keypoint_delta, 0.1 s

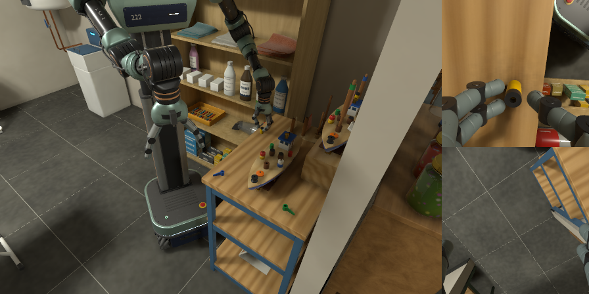R -128 435 553, 0 100 0, 92 0 39, 126, tips 0 -75 146, 12 74 147, -12 74 147. L 214 747 1122, 3 100 -2, -80 3 60, 22, tips 0 21 145, 12 -19 147, -12 -18 146. Base. Camera 785, 0 62 79, 100 0 0

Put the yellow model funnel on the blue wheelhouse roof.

R500500500500500500500500500i500500500m500500500 L499507501507500495495500504t500496500i500505500m500504500 B500500500
